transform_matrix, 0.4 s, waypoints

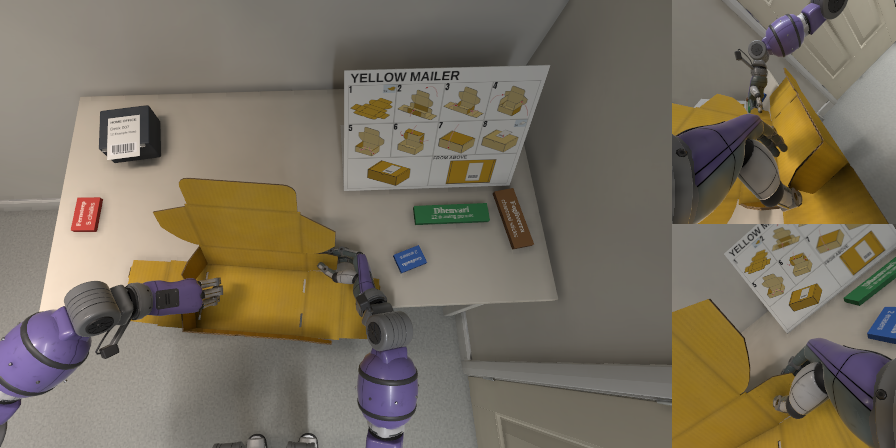R 575 -177 847, 32 85 -43, 86 -45 -25, 12, tips 15 34 124, 21 60 125, 4 62 125, -12 63 121. L 497 96 867, 30 -1 -95, -5 100 -3, 59, tips 15 -9 125, 21 -84 126, 4 -84 126, -13 -85 121. Base. Camera 369 -189 1721, 32 -1 -95, 0 -100 1
right matrix: 0.404 0.858 0.316 0.575 0.285 -0.447 0.848 -0.177 0.869 -0.252 -0.425 0.847; gripper: 0.012; thumb: 0.015 0.034 0.124; index: 0.021 0.060 0.125; middle: 0.004 0.062 0.125; ring: -0.012 0.063 0.121
left matrix: -0.953 -0.054 0.297 0.497 -0.060 0.998 -0.009 0.096 -0.296 -0.026 -0.955 0.867; gripper: 0.059; thumb: 0.015 -0.009 0.125; index: 0.021 -0.084 0.126; middle: 0.004 -0.084 0.126; ring: -0.013 -0.085 0.121
base: 0.000 0.000 0.000

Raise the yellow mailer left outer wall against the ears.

right matrix: 0.404 0.858 0.316 0.575 0.286 -0.446 0.848 -0.177 0.869 -0.253 -0.426 0.847; gripper: 0.000; thumb: 0.015 0.039 0.124; index: 0.021 0.051 0.126; middle: 0.004 0.054 0.126; ring: -0.013 0.058 0.122
left matrix: -0.953 -0.054 0.297 0.497 -0.060 0.998 -0.009 0.096 -0.296 -0.026 -0.955 0.866
